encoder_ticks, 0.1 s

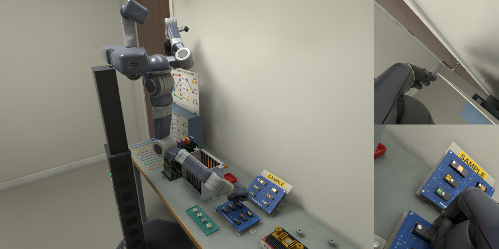R joints 67 3 0 66 52 -63 -94, 342 -437 47, 19 1 -98, 98 10 19, 0, tips 21 44 80, 18 46 124, 6 44 74, -10 40 67, -22 39 60. L joints -33 103 47 98 -112 -92 -3, 389 387 644, 0 0 -100, -25 -97 0, 96, tips 15 12 123, 21 -106 124, 4 -106 125, -13 -107 122, -28 -104 102. Torso joints 774. Base. Camera -238 -1166 846, 38 84 -39, 90 -43 -5
2806,2081,2043,2804,2642,1331,974,0,21,44,80,18,46,124,6,44,74,-10,40,67,-22,39,60,1675,3223,2582,3163,773,1004,2016,96,15,12,123,21,-106,124,4,-106,125,-13,-107,122,-28,-104,102,774,0,0,2048

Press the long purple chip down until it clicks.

2810,2065,2050,2843,2623,1308,991,0,22,44,81,17,49,125,6,44,74,-10,40,67,-22,39,60,1677,3226,2581,3161,772,1003,2015,96,15,12,123,21,-106,124,4,-106,125,-13,-107,122,-28,-104,102,773,0,0,2048
